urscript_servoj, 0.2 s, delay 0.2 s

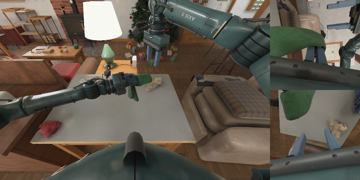R joints 101 17 -84 67 -84 103 -67, 543 -85 1085, 0 -1 -100, 88 47 0, 50. L joints 62 46 -81 112 -9 5 -33, 466 -21 1029, 34 -94 -3, -31 -15 94, 5. Torso joints 391. Base. Head 0 45. Camera 111 0 1321, 71 0 -71, 0 -100 0
servoj([1.7587, 0.2950, -1.4575, 1.1750, -1.4708, 1.7986, -1.1630]) # right
rq_move(139) # right
servoj([1.0762, 0.8030, -1.4062, 1.9609, -0.1621, 0.0880, -0.5825]) # left
rq_move(243) # left
set_torso([0.391])
set_base([0.000, 0.000, 0.0000])
set_head([-0.0007, 0.7865])

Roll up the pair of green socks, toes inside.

servoj([1.7605, 0.2946, -1.4566, 1.1735, -1.4698, 1.8003, -1.1636]) # right
servoj([1.3906, 0.9110, -1.7543, 2.0011, 0.1088, 0.0460, -0.7112]) # left
rq_move(244) # left
set_torso([0.390])
